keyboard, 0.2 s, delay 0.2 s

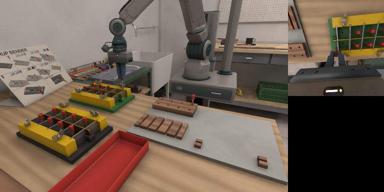R -115 231 774, 0 100 0, -88 0 47, 12. Base. Camera 371, -1 40 92, 100 3 0

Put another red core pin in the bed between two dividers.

> a5 f20 w2 x12
